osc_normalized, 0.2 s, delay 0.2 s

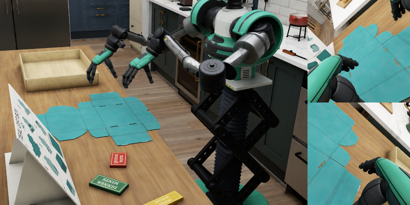R 558 -215 950, -11 0 -99, 99 0 -11, 96, tips 15 -12 123, 21 106 124, 4 106 125, -13 107 122, -28 104 102. L 455 -3 991, -2 0 -100, -100 0 2, 96, tips 15 12 123, 21 -106 124, 4 -106 125, -13 -107 122, -28 -104 102. Base. Camera 930 1478 1552, -32 -87 -39, -94 34 2

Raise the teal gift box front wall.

[0.018, -0.001, -0.145, 0.000, 0.000, 0.000, -1.00, 0.000, 0.000, 0.000, 0.000, 0.000, 0.000, 0.000, 0.000, 0.000, 0.000, 0.000, 0.000, 0.000, 0.000, 0.000, 0.137, 0.245, -0.073, 0.005, 0.018, -0.001, -1.00, 0.000, 0.000, 0.000, 0.000, 0.000, 0.000, 0.000, 0.000, 0.000, 0.000, 0.000, 0.000, 0.000, 0.000, 0.000, 0.000, 0.000, 0.000]
